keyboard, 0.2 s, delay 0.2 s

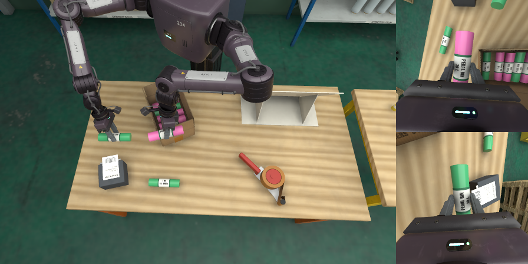R -401 1002 429, 20 90 -38, 0 -39 -92, 38. L -144 901 402, -16 95 -27, -25 23 94, 39. Base. Camera 1153, -1 91 41, 100 1 0

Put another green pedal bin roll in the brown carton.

R> x3 L> d4 r1 w47 q2 x2
